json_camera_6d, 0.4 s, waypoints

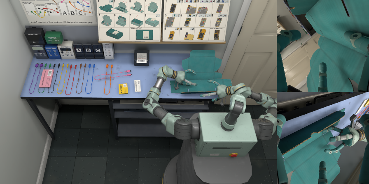R 489 3 1852, -66 6 75, -57 -69 -44, 142, tips 0 -82 147, 71 41 147, -71 41 147. L 401 -83 1955, 90 26 34, -43 49 76, 92, tips 0 52 146, 47 -27 147, -48 -28 146. Base. Camera 2421, -1 -57 -82
{"right": {"position": [0.489, 0.003, 1.852], "rotation": [-0.491, 0.719, -0.492, -0.570, -0.692, -0.443], "gripper": 0.142, "thumb": [0.000, -0.082, 0.147], "index": [0.071, 0.041, 0.147], "middle": [-0.071, 0.041, 0.147]}, "left": {"position": [0.401, -0.083, 1.955], "rotation": [-0.026, 0.833, -0.553, -0.426, 0.491, 0.760], "gripper": 0.092, "thumb": [0.000, 0.052, 0.146], "index": [0.047, -0.027, 0.147], "middle": [-0.048, -0.028, 0.146]}, "base": [0.000, 0.000, 0.000]}

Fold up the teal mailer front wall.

{"right": {"position": [0.539, 0.002, 1.852], "rotation": [-0.344, 0.767, -0.541, -0.524, -0.635, -0.567], "gripper": 0.116, "thumb": [0.000, -0.066, 0.147], "index": [0.056, 0.032, 0.147], "middle": [-0.056, 0.033, 0.147]}, "left": {"position": [0.426, -0.072, 1.971], "rotation": [-0.034, 0.820, -0.572, -0.754, 0.354, 0.553], "gripper": 0.114, "thumb": [0.000, 0.084, 0.141], "index": [0.047, -0.027, 0.147], "middle": [-0.048, -0.028, 0.146]}, "base": [0.000, 0.000, 0.000]}
